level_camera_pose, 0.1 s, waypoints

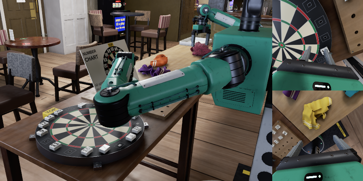R 415 290 1576, 0 100 0, 86 0 50, 110. L -41 469 1010, 0 100 -1, 94 0 35, 46. Base. Camera 545, 1 37 93, 100 -2 0
R604573644500600500586500550110 L490617503500600499594500535046 B500500500

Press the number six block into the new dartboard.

R604572644501600500586499551110 L500617526500600500579500562046 B500501500
